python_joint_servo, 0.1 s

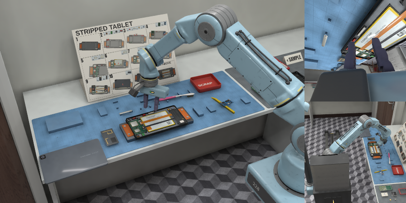R joints 63 52 -2 82 1 58 47, 354 -515 58, 15 13 -98, -68 73 -1, 31. Torso joints 518. Base. Camera 740 480 877, -30 -74 -60, -92 39 -2
arm.servo_j([1.094, 0.910, -0.030, 1.440, 0.011, 1.007, 0.814])
arm.gripper.move(0.031)
torso.move(0.518)
base.move(0.000, 0.000, 0.000)

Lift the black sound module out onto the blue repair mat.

arm.servo_j([1.119, 0.858, 0.011, 1.554, -0.116, 0.958, 0.636])
